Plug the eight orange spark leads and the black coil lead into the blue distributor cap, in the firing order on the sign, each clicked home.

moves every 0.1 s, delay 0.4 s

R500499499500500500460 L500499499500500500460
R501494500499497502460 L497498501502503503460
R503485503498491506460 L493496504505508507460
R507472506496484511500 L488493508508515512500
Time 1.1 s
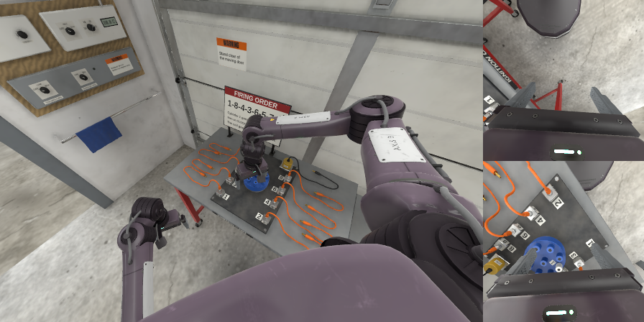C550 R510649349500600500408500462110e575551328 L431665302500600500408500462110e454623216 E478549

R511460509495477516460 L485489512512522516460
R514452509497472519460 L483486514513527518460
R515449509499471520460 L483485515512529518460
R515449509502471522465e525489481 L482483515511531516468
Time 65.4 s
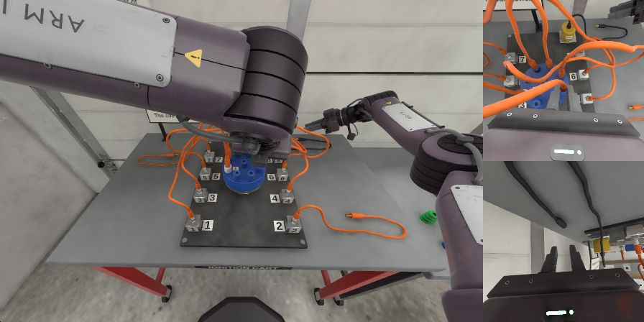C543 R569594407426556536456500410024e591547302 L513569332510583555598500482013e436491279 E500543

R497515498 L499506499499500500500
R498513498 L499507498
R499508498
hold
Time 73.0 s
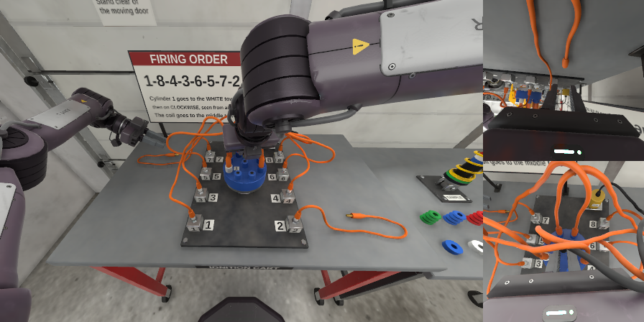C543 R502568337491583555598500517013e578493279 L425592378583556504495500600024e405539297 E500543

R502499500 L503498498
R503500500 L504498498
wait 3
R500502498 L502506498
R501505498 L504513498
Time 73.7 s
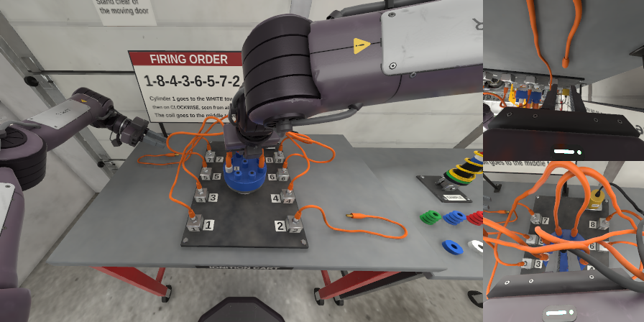C543 R502568337491583555598500517013e579493279 L426592378583556504495500600024e405539297 E500543

R501506499 L505516499
R501506499 L504516499
R501506499 L504516499500499500500
R501506499 L504517498
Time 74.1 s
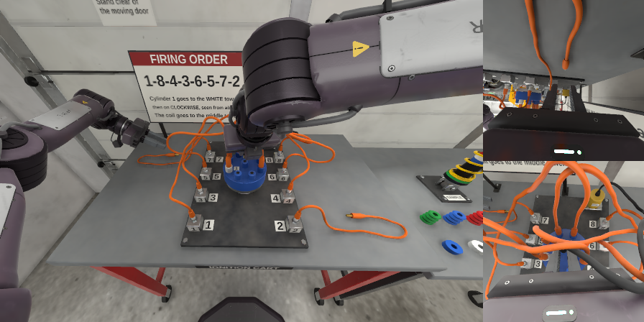C543 R502569337491583555598500517013e579494280 L426595377583556504495500600024e404541297 E500543

R501506498 L503515498
R501505498499500500500 L502513498
R500505499 L502507499
L501502499
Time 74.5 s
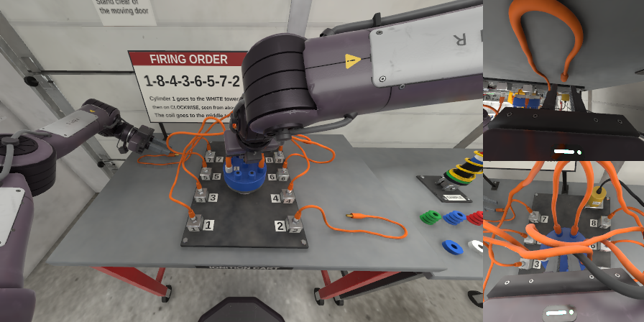C543 R502571337491583555598500517013e578494281 L428602378583556504495500600024e405544297 E500543

hold
hold
R500508499498500500500 L501500499500500501476
R500514499
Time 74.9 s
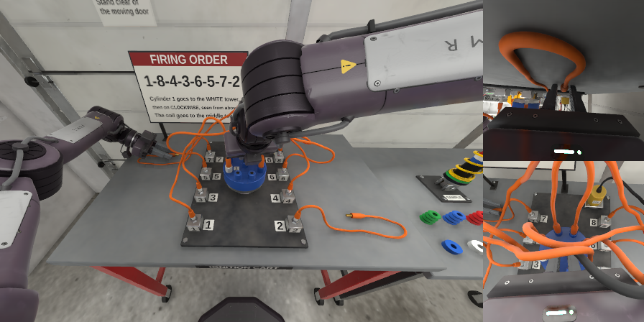C543 R502572338491583555599500517013e578495282 L428607378583555504495500600023e405547298 E500543

R501516499497500500500
R501516499
R501514499497499499500
hold
R501507499498499500500
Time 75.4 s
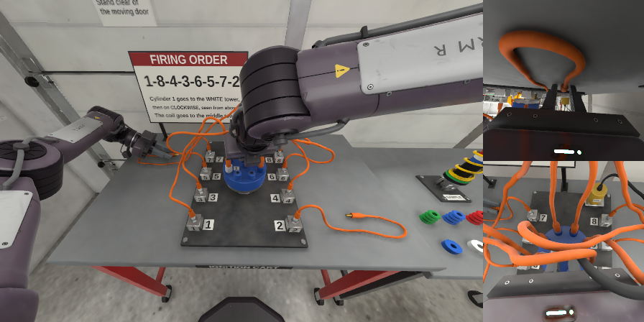C543 R502574338491583555599500517013e577495283 L428607378583556504495500600024e405547298 E500543

R501502499499499500500
R501501499
R500501499500500500500
hold
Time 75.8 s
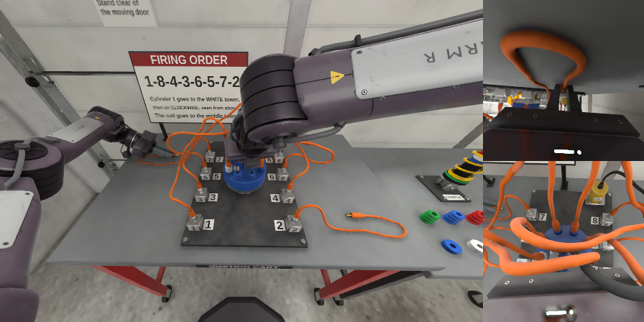C543 R502575338491583555599500517013e577496284 L428607378583556504495500600013e405548299 E500543

hold
hold
R501500499
hold
hold
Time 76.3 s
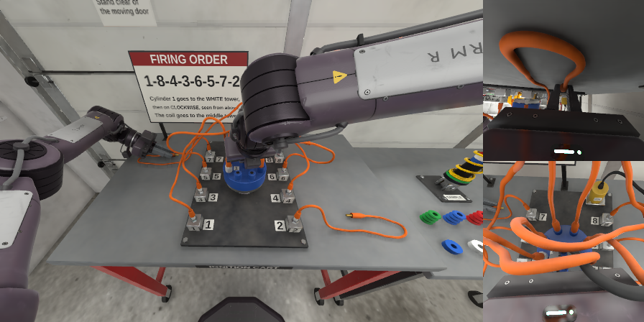C543 R502575338491583555599500517013e578496283 L428607378583556504495500600013e405547298 E500543

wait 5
R501499499500500500511
hold
hold
hold
hold
R502495495 L502493497
R503487487 L502482495
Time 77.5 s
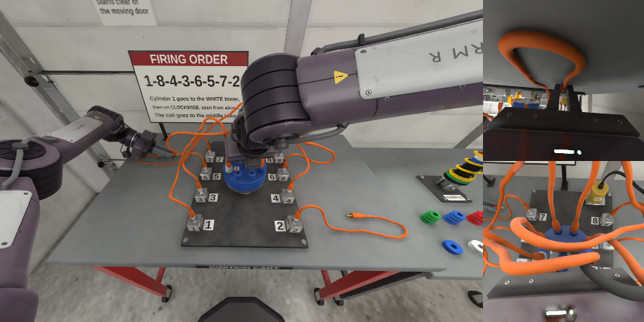C543 R503575337491583555599500517020e578496283 L428607378583556504495500600013e405547298 E500543

R505478473 L504465489502500501500
R509470460 L506452483504500503500
R514466455 L510449478510502506500
R520463457499499501500e528494468 L514452475519506511500
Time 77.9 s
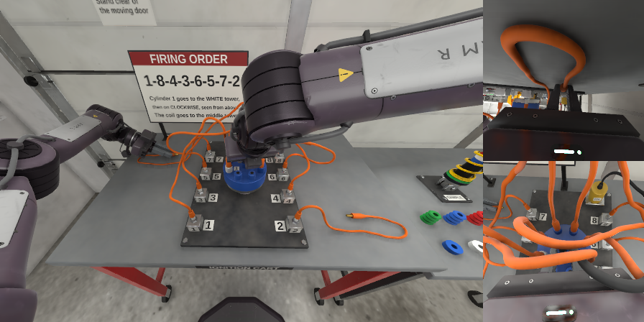C543 R503573335491583555599500517024e579495281 L428603377583556504495500600013e404544296 E500543

R527465469497499507500e546509469 L515458475525510514500
R536468483495499515500e564531473 L516465476527513516500
R542474493492502522500e569549475 L518471477527514517500
R543483497489509528500e562559474 L520472476526516518500
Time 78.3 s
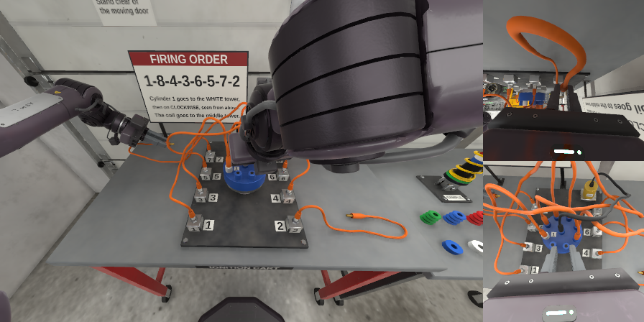C543 R508560320490583555598500517024e585491273 L431585370579561510497488599013e394535287 E500543

R541491497486514529500 L520473474525517519500
R538497497483516528500 L520474472524518521500
R537501497481516528500 L521477471523519522500
R537504498479516527500 L524479471522519523500
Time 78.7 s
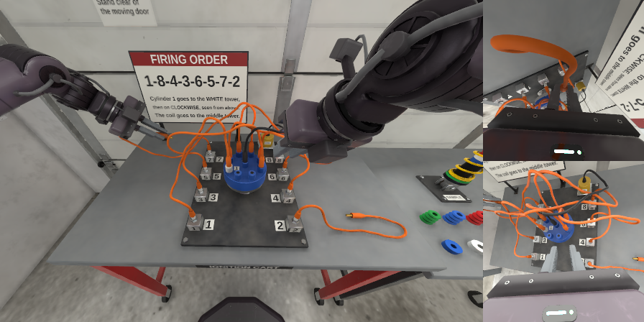C543 R523547313469582548595528514024e611503260 L438570360565572524523451584013e381531270 E500543

R537507498477515525500 L526481471520519524500
R536510498476514524500 L526482471518520525500
R535512498474513522500 L527484471516521526500e515468499
R535513498473512521500 L529486471515521527500e521459497
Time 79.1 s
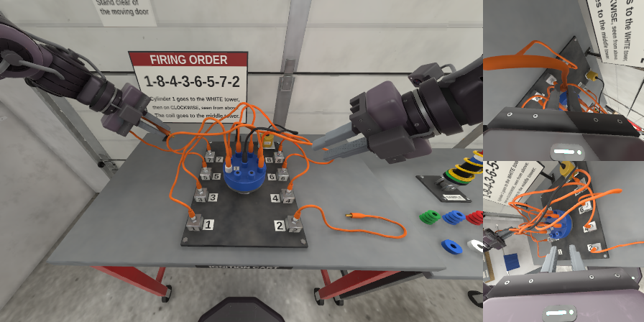C543 R540547312444575537573565480024e629531248 L447559349548580537562440551013e378527262 E500543

R534516499472514518500 L531487470513520526500e527458500
R534520499471517513500 L536489468510519526500
R531521498472517509500 L538492469508515521500
R526520498475516506500e500499491 L536496473504508512500
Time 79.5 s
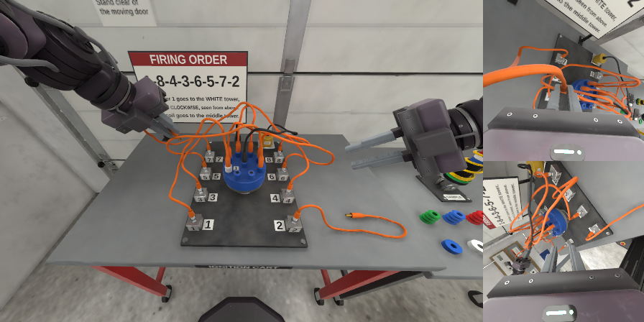C543 R556551312426563523540569440024e632549238 L459552336528583548592463512013e382517260 E500543

R521519499478515505500e500495489 L533498477501504505500
R520525499478515504500e499495489 L537502477
R524535499476516504500e499494489 L545508476
R524545499480514504500e499494487 L548519480500500500500
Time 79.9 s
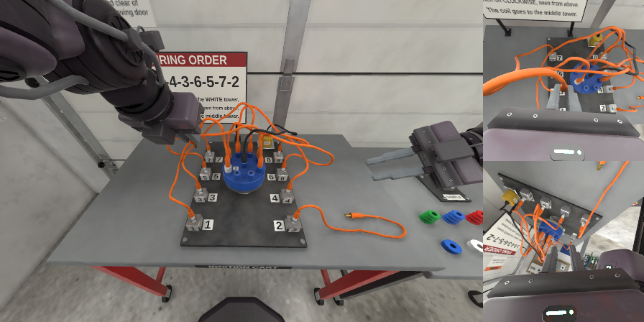C543 R572561312419555518505537407024e631555231 L477548322510583555599499484013e399496262 E500543

R518551499489508502500e498493488 L544531490
R511545499496503501500e499492492 L531537507
R503532499499501500500e499495496 L516536526
R499518499e500498498 L506527533
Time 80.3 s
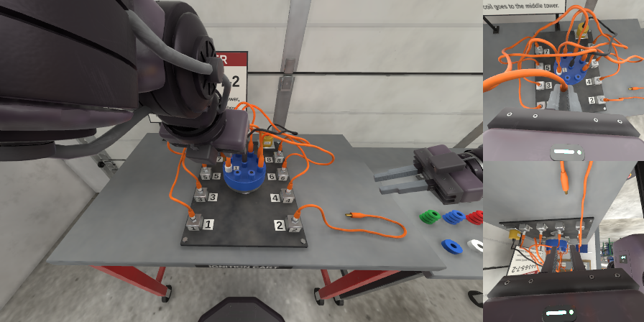C543 R581574312419556517484507402024e632553227 L494550314510583555598500482013e411490265 E500543

R498507499e499499500 L502513528
L501503517
L500499506
L499499501
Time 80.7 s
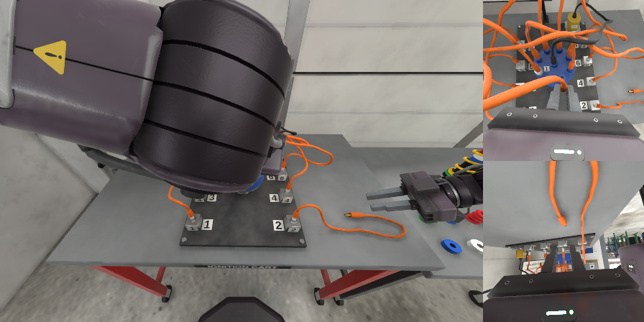C543 R585592312419555517479500402024e630550223 L506566319509583555598501482013e427489275 E500543

hold
hold
hold
hold
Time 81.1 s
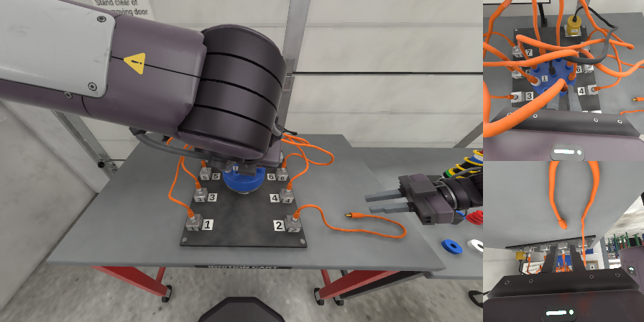C543 R585592312419556518479500402024e630550223 L507568326510583555598500482013e429491279 E500543

hold
hold
L498500499
R497499500 L496500499
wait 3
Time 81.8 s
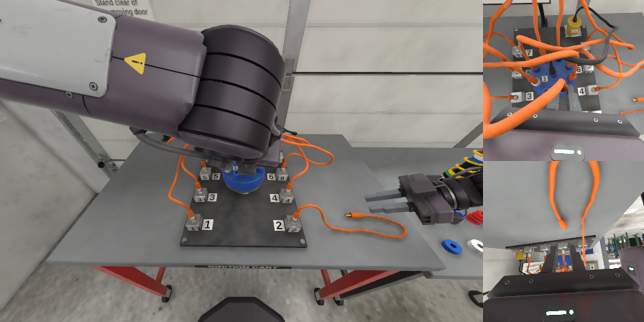C543 R585592312419556518479500402024e630550223 L507568326510583555598500482013e429491279 E500543

R498506499500500500504 L500501499
R497513499 L500504499
R496516498 L500505499
R496516499500499500500 L499505499
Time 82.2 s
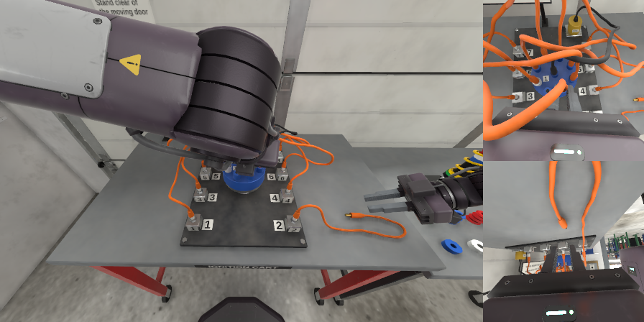C543 R585592312419556517479500402024e630550223 L506568326510583555598500482013e428491278 E500543

R497516499 L499505499
R497517499 L499505499
R497516499 L499506499
R498513499 L499506499499500500500
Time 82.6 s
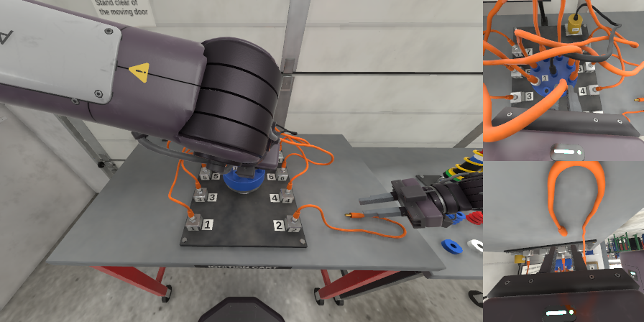C543 R584599312418555517480500402028e630550223 L506571326510583555598500482013e429492280 E500543

R499507499 L499504499
hold
hold
hold
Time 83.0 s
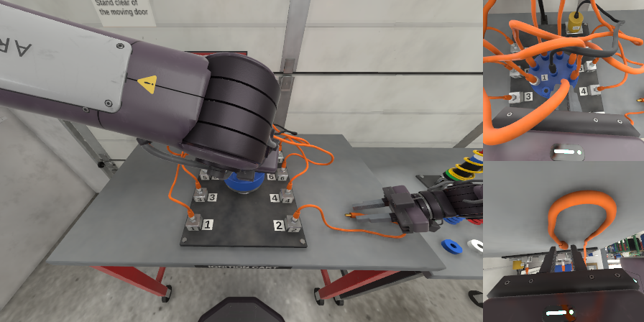C543 R583606312418555516480500402028e631550224 L506572326510583555598500483013e429492280 E500543

R499501499500500499472 L499507499498501501500
L499511499
L499516499497500501500
L499515499
L499514499
L499510499
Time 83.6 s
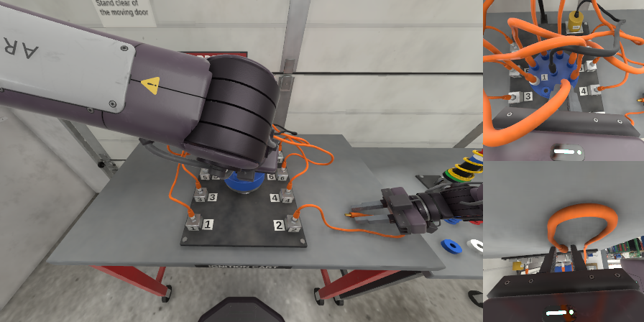C543 R583607312418555517480500402028e631549225 L506573327510583555598500483013e430493281 E500543

L499506499498501500500e502499499
L499501499500501500500e500498497
L499500499
R499501500
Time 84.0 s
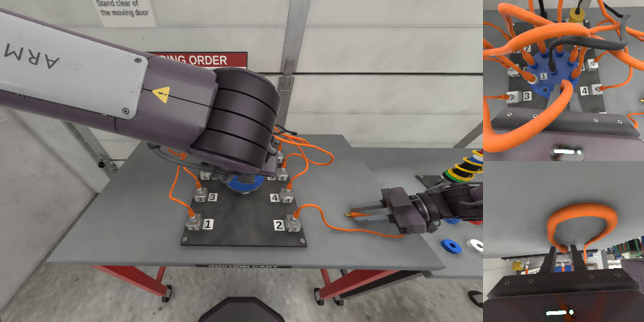C543 R583607313419556517480500402028e631550225 L506575327509583555599500483013e430494283 E500543

hold
hold
hold
hold
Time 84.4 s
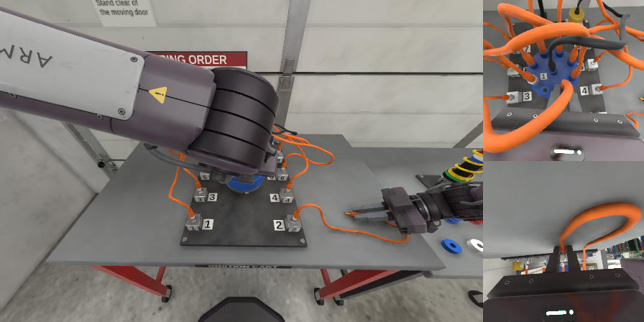C543 R583606312418555517480500402013e631549225 L506575327510583555598500482013e430493281 E500543

L499500499500500500511
hold
hold
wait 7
R499494500 L499495496
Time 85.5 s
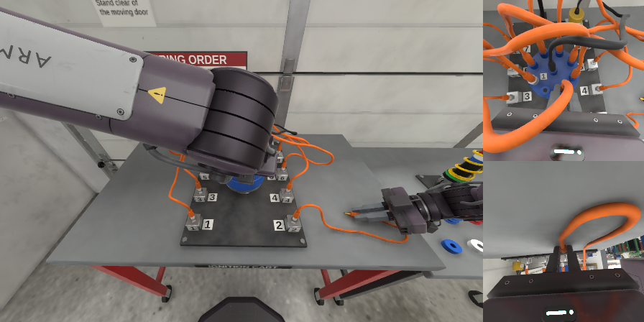C543 R583606312418555516480500402013e631549224 L506575326510583555598500482013e430493281 E500543

R498482500 L498487490
R495465499502499499500 L495476481
R491449498505497499500 L491467471
R486444498512492498500 L484462469500500499500
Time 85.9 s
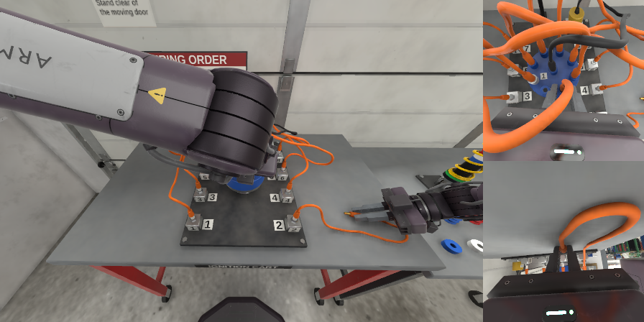C543 R583606312419556516480500402013e631549224 L506575326510583554598500482024e430492281 E500543

R482447499522485496500 L477459475499502497500e464496474
R479454500527481494500e502503509 L470462485498505493500e447510476
R478463500528480494500 L464472495498508488500e431530480
R477469500527481493500 L460480500498510485500
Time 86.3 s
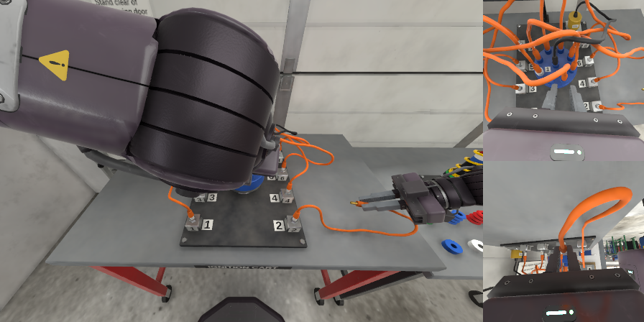C543 R579586312419556517486510402013e630549222 L502561315510583555598500482024e422489273 E500543

R475472499527483491500 L457485501497511483500
R474473498527485488500 L456489501497512483500
R473475498527487484500 L455493502497512483500
R472478499527488480500 L453496503497512482500
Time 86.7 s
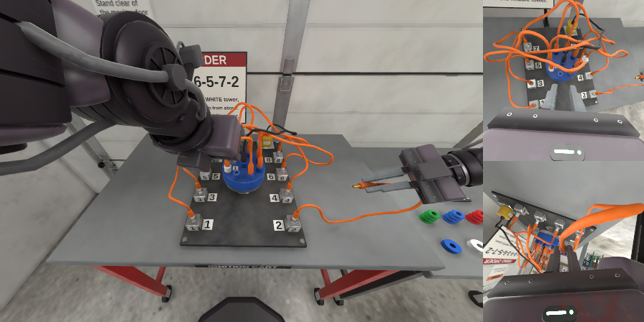C543 R570569312419557517517549415013e631550226 L488548312530581550594483471024e394501262 E500543

R470480499526487478500 L450499504497512481500
R467481499525486476500 L449503503497511482500
R470485499521488478500 L456505502498508488500
R476489499516489482500 L466505502500504495500
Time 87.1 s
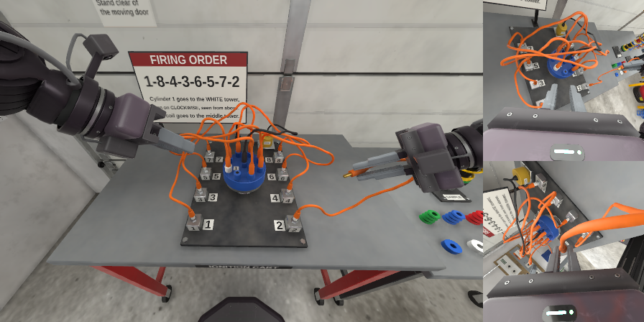C543 R559558312430566526547571448013e632549231 L468545313559571538579458456024e373532248 E500543

R480491498513490484500e492477531 L472505501500501499500
R479492498513490483500e489466523 L477504501500500500500
R476492497513489480500e485457522 L482503500500500500500
R474493497512488479500e478451521 L486503500
